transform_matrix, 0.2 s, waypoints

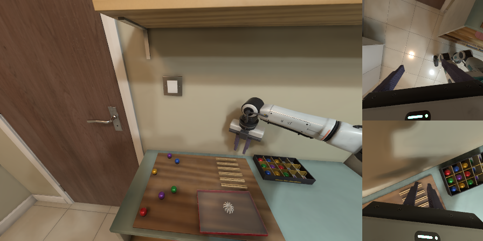R 479 -481 92, 11 -18 -98, -85 -53 0, 30. L 271 400 196, 0 0 -100, 0 -100 0, 128. Base. Head -21 30. Camera 154 -33 529, 81 -31 -50, -36 -93 0
right matrix: 0.519 -0.848 0.110 0.479 -0.829 -0.530 -0.178 -0.481 0.209 0.001 -0.978 0.092; gripper: 0.030
left matrix: 1.000 0.001 0.001 0.271 0.001 -1.000 0.000 0.400 0.001 0.000 -1.000 0.196; gripper: 0.128
base: 0.000 0.000 0.000
head: -0.367 0.523

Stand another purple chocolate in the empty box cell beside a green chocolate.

right matrix: 0.527 -0.843 0.107 0.501 -0.827 -0.538 -0.166 -0.434 0.197 -0.001 -0.980 0.092
left matrix: 1.000 0.001 0.001 0.271 0.001 -1.000 -0.001 0.400 0.001 0.001 -1.000 0.196
head: -0.365 0.523
